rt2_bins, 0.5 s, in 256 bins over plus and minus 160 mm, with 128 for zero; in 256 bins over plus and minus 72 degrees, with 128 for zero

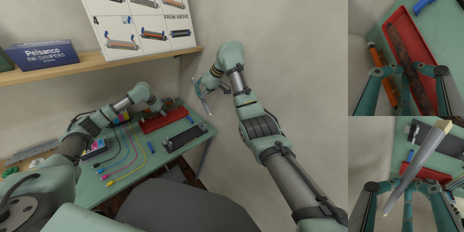R 658 30 228, 26 31 -91, -59 80 10, 15, tips 0 -23 146, 6 10 142, -6 10 141. L 647 248 74, 48 -21 -85, -66 -73 -19, 19, tips 0 25 146, 10 -8 142, -12 -8 143. Base. Head 16 42. Camera 108 24 559, 71 20 -67, 27 -96 0

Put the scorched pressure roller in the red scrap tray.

0 128 128 128 128 128 128 255 128 128 128 128 128 128 128 128 128 127 128 110 129 129 130 248 128 128 128 128 128 128 128 128 128 128 128 128 128 128
